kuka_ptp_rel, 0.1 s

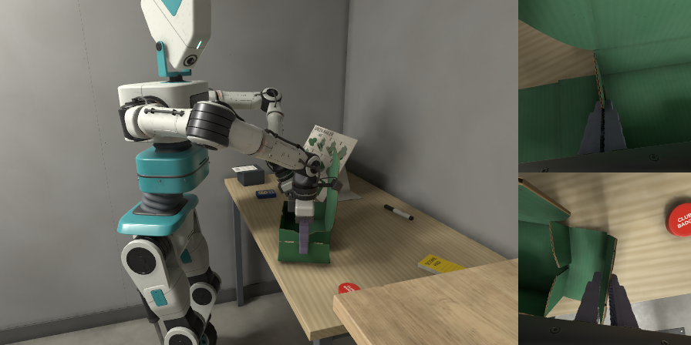R joints 96 41 -120 93 98 -59 48, 482 -210 846, 0 11 -99, -1 -99 -11, 14. L joints 91 24 -128 106 -134 56 -76, 495 115 800, 46 -1 -89, -1 -100 0, 2. Torso joints 391. Base. Camera 474 -1093 1342, -13 95 -29, 99 13 -2

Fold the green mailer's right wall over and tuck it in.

R: GRIP(14.0)
L: GRIP(0.3)
